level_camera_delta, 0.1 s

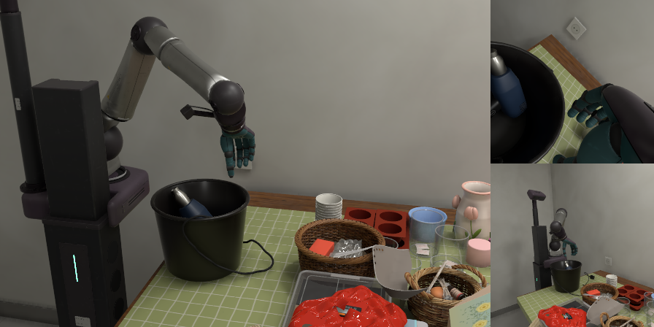R -40 555 1412, 3 100 -3, 13 3 99, 54, tips 15 14 124, 21 82 125, 4 83 125, -13 82 122, -28 85 109. Camera 865, -1 36 93, 100 2 0

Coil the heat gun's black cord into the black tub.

R542498467487483503496t500504500i500497500m500497500r500498500l500497500
